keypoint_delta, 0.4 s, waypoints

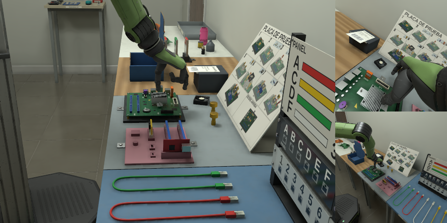R 21 389 1123, -1 100 10, 99 0 15, 47, tips 15 4 125, 15 89 125, 6 44 74, -10 41 66. Base. Camera 1273, 1 39 92, 100 -2 0

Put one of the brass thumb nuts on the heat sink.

R608446491529501479480500486t500515500i500484500m500499501r500500500
